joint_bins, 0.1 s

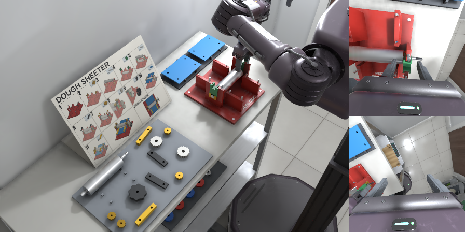R joints 128 65 -136 105 -76 12 -36, 446 -376 217, 0 0 -100, -33 -94 0, 110. L joints 95 -13 -119 75 -62 12 0, 427 -113 95, 0 0 -100, 1 -100 0, 56. Torso joints 840. Base. Camera -117 969 1206, 41 -48 -77, -77 -64 0

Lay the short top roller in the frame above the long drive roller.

128 128 128 128 128 128 128 255 130 129 130 130 126 129 129 129 128 128 128 128
